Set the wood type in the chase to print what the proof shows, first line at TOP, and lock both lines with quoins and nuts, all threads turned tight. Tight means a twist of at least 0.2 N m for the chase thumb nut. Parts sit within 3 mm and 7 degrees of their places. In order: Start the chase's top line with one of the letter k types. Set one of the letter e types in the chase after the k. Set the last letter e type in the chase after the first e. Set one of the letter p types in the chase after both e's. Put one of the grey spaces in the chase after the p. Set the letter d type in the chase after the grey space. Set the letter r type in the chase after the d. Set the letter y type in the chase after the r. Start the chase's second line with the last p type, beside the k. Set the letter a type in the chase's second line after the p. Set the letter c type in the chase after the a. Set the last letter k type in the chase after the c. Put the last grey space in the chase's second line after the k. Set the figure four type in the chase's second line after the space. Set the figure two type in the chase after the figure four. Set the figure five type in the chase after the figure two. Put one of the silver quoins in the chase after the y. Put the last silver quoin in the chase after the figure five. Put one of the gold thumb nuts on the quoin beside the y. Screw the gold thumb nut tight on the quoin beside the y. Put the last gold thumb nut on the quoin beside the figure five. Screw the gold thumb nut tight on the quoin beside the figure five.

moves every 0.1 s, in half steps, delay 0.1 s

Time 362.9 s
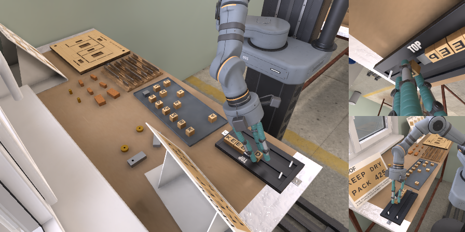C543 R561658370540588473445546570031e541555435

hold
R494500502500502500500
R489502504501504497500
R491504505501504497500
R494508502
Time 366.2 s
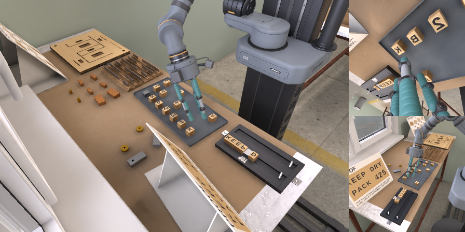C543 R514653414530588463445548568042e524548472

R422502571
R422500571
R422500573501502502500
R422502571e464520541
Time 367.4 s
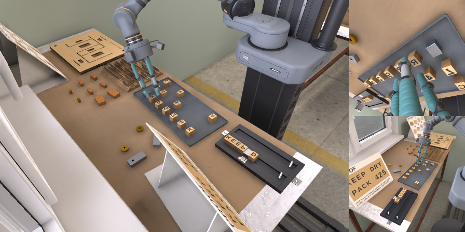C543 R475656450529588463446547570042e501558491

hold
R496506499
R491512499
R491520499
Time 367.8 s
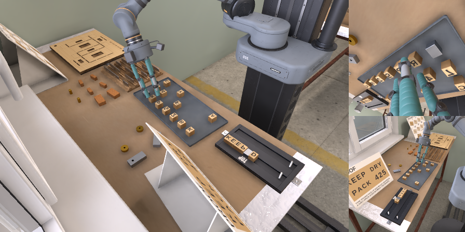C543 R474657450529588463446547570042e501559491

R496524499
R500522500
R500516500
R500508500
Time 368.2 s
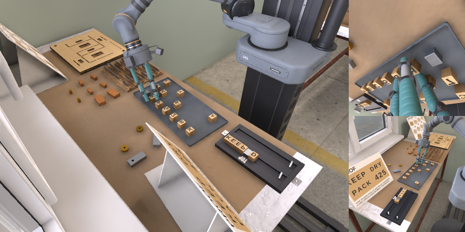C543 R474662450529588463446547570042e499562491

hold
hold
R500500500500502500488
hold
hold
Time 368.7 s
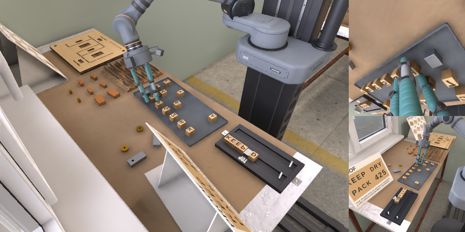C543 R473662450529588463447547570040e499562491

hold
R500494500500500500494
R502470499
R508448493
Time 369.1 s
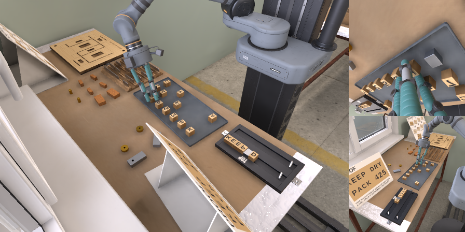C543 R474661450529588463447547570031e500560491

R532446471502498499500
R557462447503496497505
R570480434
R573492431502498495500e540482464
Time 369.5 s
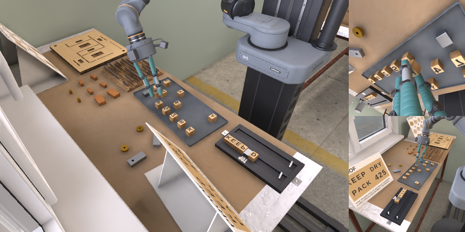C543 R482651442530589464446546570031e507552486

R573498433e538488465
R573500433501498497500e534486460
R573500431501498497500e534490460
R573500431501498497500
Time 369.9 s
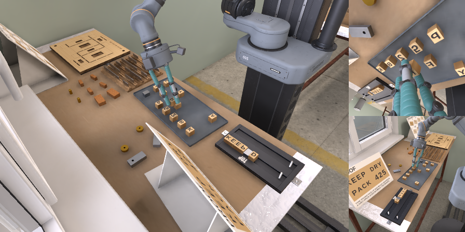C543 R496651429531589466446546571031e514549479

R575500432501498496500
R575498432501498496500
R573498431501498497500
R573500431501498497500
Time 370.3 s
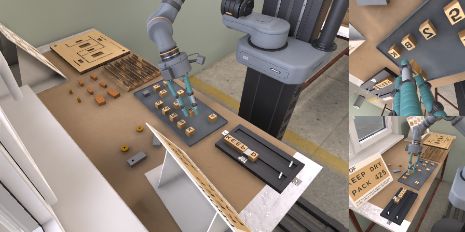C543 R513651414534588468447547571031e521548470

R573500433501498497500
R573500433501498497500
R573500433501498497500
R573500431501498497500e533510456
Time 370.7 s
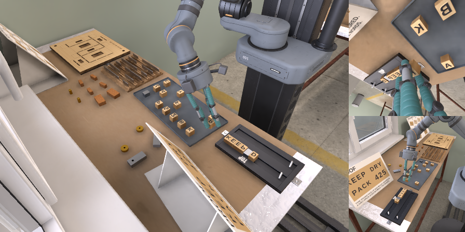C543 R529651398536588470446546571031e528547459

R574498430501498497500
R573498431501498497500
R571500431
R571502431499500498500
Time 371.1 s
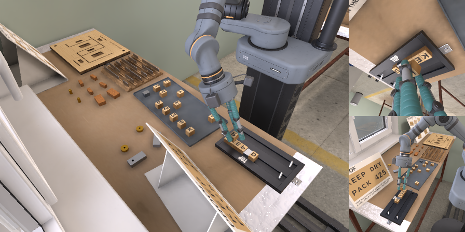C543 R546650383538588472446546571031e535549448

R566506437501500496500
R558514444
R538528463499498498500
R519536482
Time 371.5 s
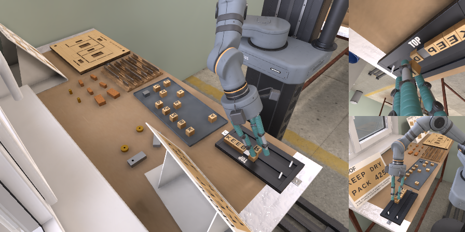C543 R561652369540588474447546571031e541553436

R504524494
R500508500
hold
hold
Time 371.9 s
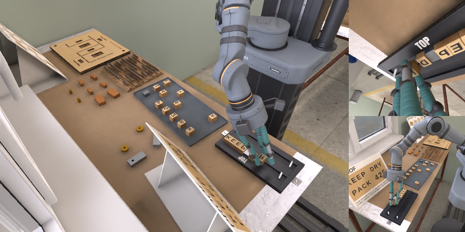C543 R563657367541587473446546570031e541556433

hold
R499506503
R497510503
R497510503
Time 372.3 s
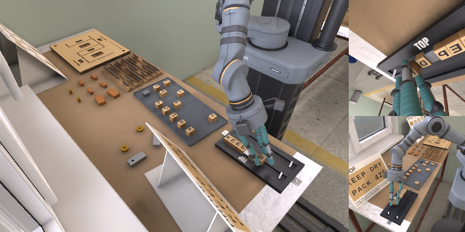C543 R563658367541587473446546570031e541557433

R498508501
R497504499501500502500
R497502499498500505500
R499502503490500512500
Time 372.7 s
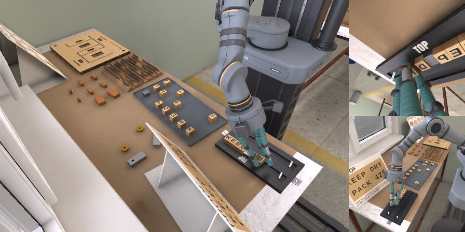C543 R563660367540588474446546570031e541558432

R502504506483500519500
R500504506488500513500
R498508505
R495508504
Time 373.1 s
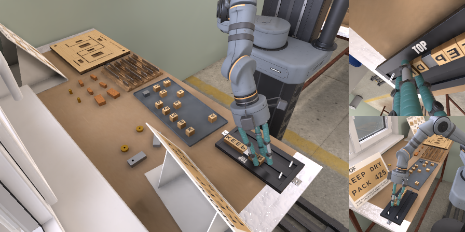C543 R563661368531589465441546566031e546555438

R497504503500498500510
R499502503500500500508
hold
hold
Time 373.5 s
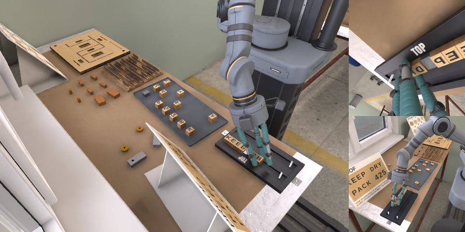C543 R562661369532588466441547566038e545556438

R499498503
R495476508
R488454519
R470460547e491466552
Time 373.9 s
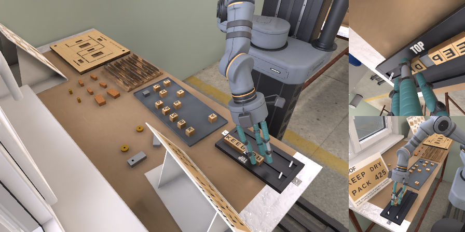C543 R561657370531588465441547566039e545554439

R454478572500502500503e485474565
R446490586500502500500e484482568
R444496585500502500500
R446500584
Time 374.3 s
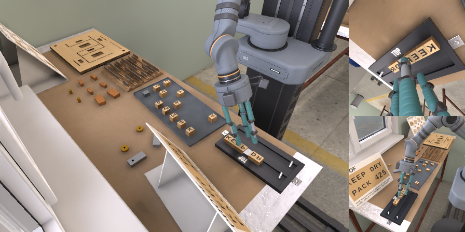C543 R551653386530588464442547567042e543548453

R446504586502502499500
R444502585
R444500585502502499500
R444502585
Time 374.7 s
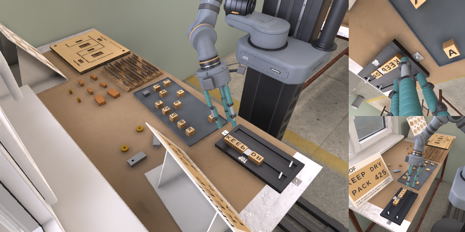C543 R539653405530588464443547567042e538545466

R444502586502502499500
R444500586e468486546
R444500585502502499500e465488543
R443502583e465490543
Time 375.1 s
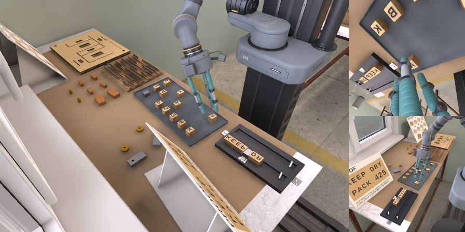C543 R526653424530588463444547568042e532543477

R444502585502502499500e463494545
R446502584e470498545
R446502584e472498546
R448502579502502499500e471500543
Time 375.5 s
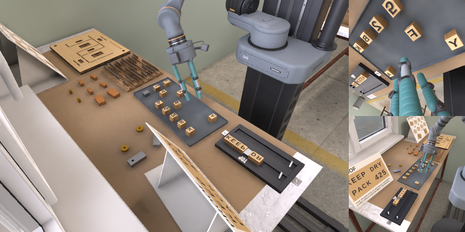C543 R514653443530588463446548569042e525541488

R451504571e471500536
R464514552501502502500
R474520535
R487514517
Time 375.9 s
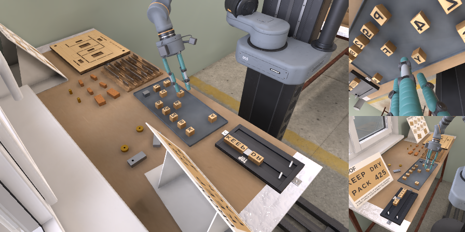C543 R504655457529588462447548570042e519543496

hold
hold
hold
R497516499
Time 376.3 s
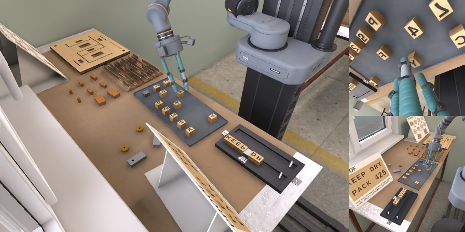C543 R503656458528588462447547570042e517544497

R494532496
R494530496
R497518499
R501508502500500500500
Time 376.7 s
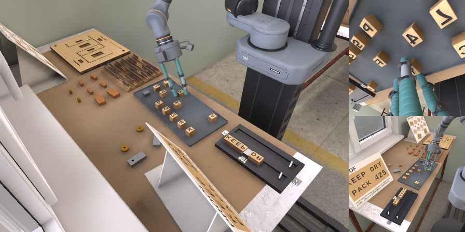C543 R502661457529588463447547570042e514547496

hold
hold
R499500498500500500488
hold
